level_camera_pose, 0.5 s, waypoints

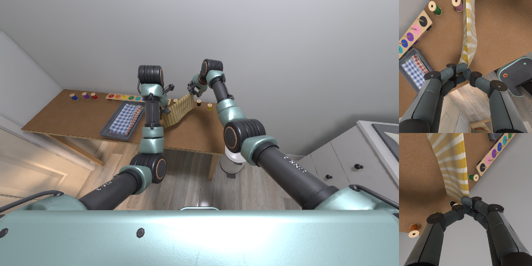R -38 504 618, -38 83 41, -58 -56 59, 0, tips 0 1 141, 12 0 144, -12 4 145. L -181 503 477, -6 97 23, 69 21 -69, 0, tips 0 4 142, 12 -5 144, -12 -5 144. Base. Head 0 56. Camera 710, 0 83 56, 100 0 0
R491626404462583541442444559000t500500500i500500500m500500500 L455626369494597523569521431000t500500500i500500500m500500500 B500500500 E500500

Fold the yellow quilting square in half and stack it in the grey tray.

R490626405462583541442444559000t500514492i500488494m500486492 Lt500483490i500513494m500513494 E498500
